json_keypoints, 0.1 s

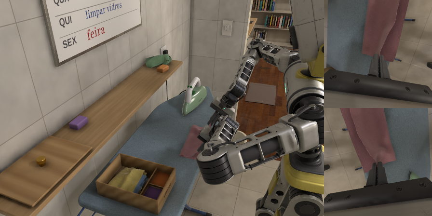R 387 -170 932, 49 20 -85, 87 -5 49, 2. L 387 47 931, 49 -24 -84, -86 5 -52, 2. Base. Camera 236 941 1653, 30 -81 -50, -94 -33 -2
{"right": {"points": [327.3, -194.5, 1033.1, 377.1, -169.7, 926.2, 396.0, -170.8, 936.9]}, "left": {"points": [327.7, 75.5, 1031.8, 377.3, 47.9, 925.5, 396.0, 46.7, 936.7]}, "base": [0.0, 0.0, 0.000]}

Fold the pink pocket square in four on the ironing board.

{"right": {"points": [315.9, -194.7, 1020.6, 364.9, -169.8, 913.3, 385.2, -171.0, 924.8]}, "left": {"points": [317.5, 76.0, 1019.7, 365.1, 48.8, 912.3, 385.3, 47.6, 924.1]}}
